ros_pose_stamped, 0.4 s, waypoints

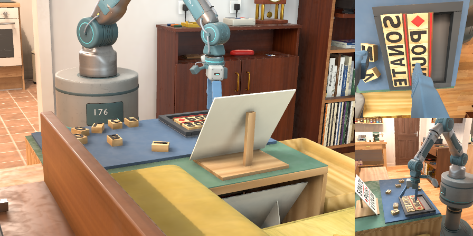R 495 308 81, -1 -1 -100, -97 22 1, 90. Base. Camera 2029 -358 515, -91 32 -28, 33 94 2
pose: {position: {x: 0.4951, y: 0.3081, z: 0.0813}, orientation: {x: 0.623, y: -0.782, z: 0.000, w: 0.005}}
gripper: {position: 0.0898}
base: {forward: 0.0000, left: 0.0000, turn_left: 0.000}

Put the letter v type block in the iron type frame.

pose: {position: {x: 0.5977, y: 0.3646, z: 0.0761}, orientation: {x: 0.333, y: -0.943, z: 0.001, w: 0.004}}
gripper: {position: 0.0371}
base: {forward: 0.0000, left: 0.0001, turn_left: 0.000}
